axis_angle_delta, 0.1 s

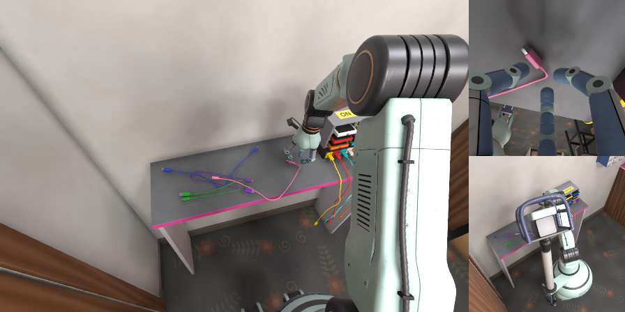R 481 -187 897, -1 0 -100, -22 -98 0, 29, tips 0 -32 147, 15 9 147, -15 9 146. Base. Head -15 50. Camera 47 190 1524, 62 -17 -77, -26 -97 0

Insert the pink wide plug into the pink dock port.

position: 0.5 0.5 -0.1; rotation: 0.00 0.00 1.00 19.5; gripper: 2.9; thumb: 0.0 -0.1 0.0; index: 0.0 -0.1 0.0; middle: 0.0 0.0 0.0
base: 0.0 0.0 0.0
